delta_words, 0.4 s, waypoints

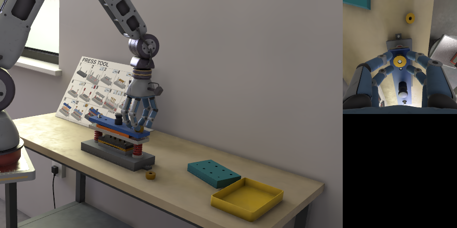R -75 366 1266, 0 100 -1, -68 0 -73, 30, tips 18 -23 147, 18 23 146, -18 23 146, -18 -23 146. Camera 1308, 2 25 97, 100 -8 0

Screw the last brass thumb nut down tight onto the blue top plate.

R right 16 up 22 near 33 ccw 24 close 1t500500500i500500500m500501500r500500501
